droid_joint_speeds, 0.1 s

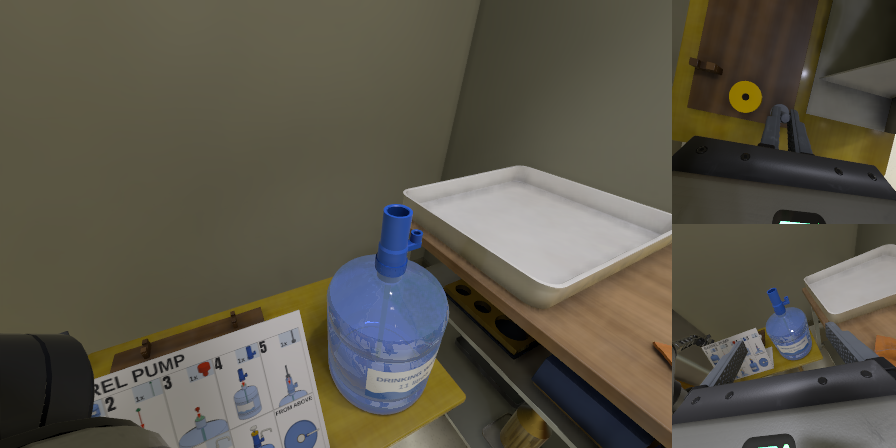R joints -14 68 54 138 -58 62 -7, 322 -217 1154, 52 79 -33, 81 -58 -10, 110. L joints 130 133 -139 48 -73 68 -113, 53 645 656, 38 -22 -90, -50 -87 0, 12. Torso joints 371. Base. Head 34 32. Camera 114 51 1266, 70 48 -53, 57 -82 0

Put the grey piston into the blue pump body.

[0.00, 0.00, 0.00, 0.00, 0.00, 0.00, 0.00, 0.00, -0.54, -0.03, 0.30, 0.81, 0.05, -0.09, 0.61, 0.92, 0.000, 0.000, 0.000, 0.00, 0.00, 0.00]
